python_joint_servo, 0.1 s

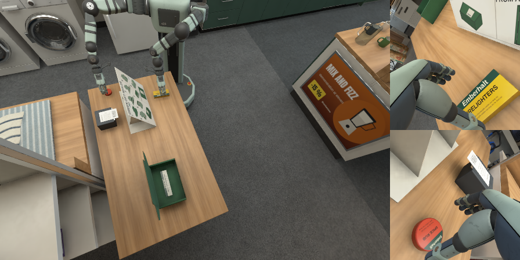R joints 113 63 28 84 13 -10 -80, 532 -432 73, -1 -1 -100, 95 31 -1, 81, tips 12 -11 103, 18 88 105, 3 89 105, -11 90 102. L joints 104 -18 49 82 64 13 29, 506 -38 73, -1 0 -100, -95 -31 1, 81, tips 13 10 103, 17 -89 104, 3 -89 105, -10 -90 103. Torso joints 772. Base. Camera 1336 150 1197, -42 7 -91, -4 99 9
right.servo_j([1.980, 1.098, 0.484, 1.459, 0.223, -0.173, -1.399])
right.gripper.move(0.081)
right.move_thumb(0.012, -0.011, 0.103)
right.move_index(0.018, 0.088, 0.105)
right.move_middle(0.003, 0.089, 0.105)
right.move_ring(-0.011, 0.090, 0.102)
left.servo_j([1.813, -0.308, 0.857, 1.431, 1.124, 0.231, 0.512])
left.gripper.move(0.081)
left.move_thumb(0.013, 0.010, 0.103)
left.move_index(0.017, -0.089, 0.104)
left.move_middle(0.003, -0.089, 0.105)
left.move_ring(-0.010, -0.090, 0.103)
torso.move(0.772)
base.move(0.000, 0.000, 0.000)

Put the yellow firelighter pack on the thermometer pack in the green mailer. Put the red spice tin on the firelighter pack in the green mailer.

right.servo_j([1.871, 1.079, 0.501, 1.422, 0.140, -0.156, -1.392])
right.move_thumb(0.013, -0.010, 0.103)
right.move_index(0.018, 0.089, 0.105)
left.servo_j([1.694, -0.296, 0.888, 1.364, 1.160, 0.327, 0.462])
left.move_thumb(0.013, 0.010, 0.104)
left.move_middle(0.003, -0.088, 0.105)
left.move_ring(-0.010, -0.089, 0.103)
torso.move(0.769)
